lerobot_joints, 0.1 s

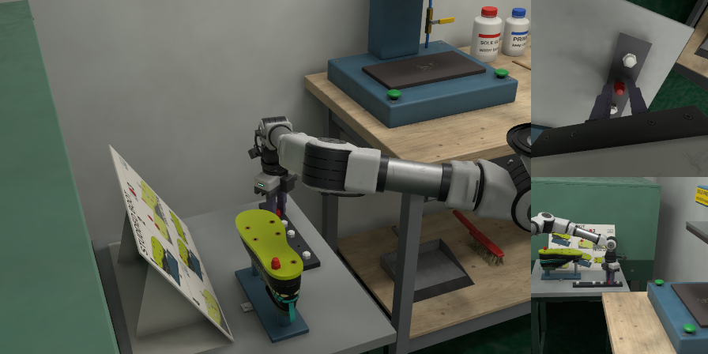R joints -27 97 109 78 78 73 -41, 831 -106 808, 0 0 -100, -14 -99 0, 26. Torso joints 614. Base. Camera 125 1052 1717, 46 -72 -51, -85 -52 -3
{"j1.pos": -26.7, "j2.pos": 97.4, "j3.pos": 109.2, "j4.pos": 78.3, "j5.pos": 78.5, "j6.pos": 72.7, "j7.pos": -40.8, "grip.pos": 24, "t1.pos": 614.0, "forward.pos": 0.0, "left.pos": 0.0, "turn_left.pos": 0.0}

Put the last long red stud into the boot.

{"j1.pos": -26.7, "j2.pos": 97.4, "j3.pos": 109.2, "j4.pos": 78.3, "j5.pos": 78.5, "j6.pos": 72.7, "j7.pos": -40.8, "grip.pos": 0, "t1.pos": 614.0, "forward.pos": 0.0, "left.pos": -0.1, "turn_left.pos": 0.0}
